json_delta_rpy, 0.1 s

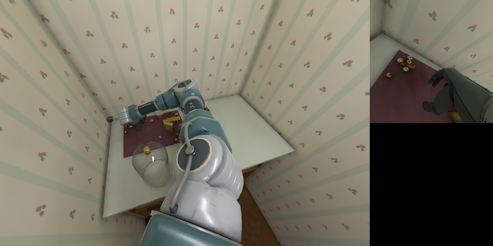R 502 -484 76, -6 -3 -100, 35 -94 0, 45, tips 15 17 125, 24 77 126, 7 77 126, -10 40 66, -21 39 60. Base. Head -73 49. Camera 76 -81 694, 20 -63 -75, -95 -30 0

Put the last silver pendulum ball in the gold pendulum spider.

{"arm": {"position": {"x": -11.8, "y": 0.7, "z": 1.0}, "rotation": {"roll": -0.3, "pitch": 0.6, "yaw": -3.9}, "grip": 0.48}}
